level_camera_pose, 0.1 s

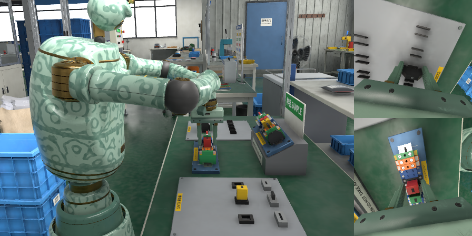R 98 365 1036, 0 100 0, -100 0 8, 41. L 118 410 1354, 0 100 1, -100 0 8, 47. Base. Camera 427, -1 26 97, 100 3 0
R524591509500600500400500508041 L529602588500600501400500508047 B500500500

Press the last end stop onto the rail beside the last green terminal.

R524590509 L530601588500600501400500508037
